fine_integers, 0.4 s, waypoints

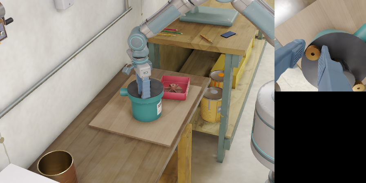R 606 204 171, -1 -1 -100, 76 -65 0, 31. Base. Camera -58 1294 1017, 45 -70 -55, -86 -50 -6
60617,20370,17055,28532,13079,-170,3085,0,0,0

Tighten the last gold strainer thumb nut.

60985,21736,17055,19620,24593,-80,3085,-12,19,-1
